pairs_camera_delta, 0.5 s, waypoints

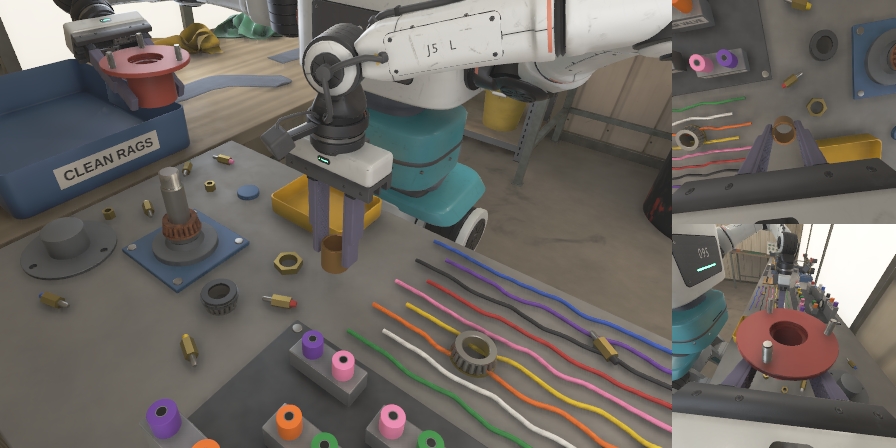R -299 -216 740, 63 75 -20, -70 44 -57, 71. L -1 34 621, -2 78 62, -77 -40 49, 40. Base. Camera 1326, 2 -79 -62

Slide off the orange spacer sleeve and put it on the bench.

R: position x=+0 y=-3 z=-2 rotation rx=-0.3 ry=+0.2 rz=-0.3 grip=-10 | L: position x=+1 y=+27 z=+21 rotation rx=+0.0 ry=-0.1 rz=+0.2 grip=-10 | base forward=+0 left=+0 turn_left=+0.0
